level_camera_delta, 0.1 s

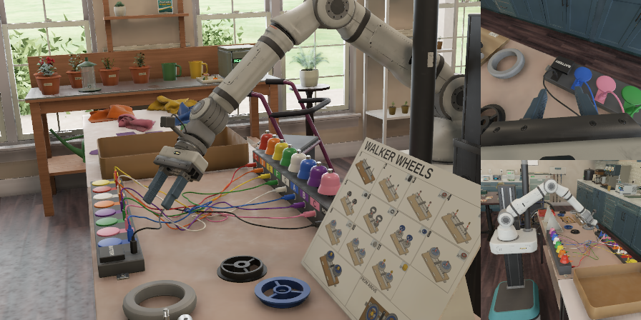R -191 389 1165, -49 67 -55, -75 0 66, 49. Base. Camera 1302, -1 26 97, 100 4 0

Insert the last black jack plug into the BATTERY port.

R512482545500499498516 B500500500
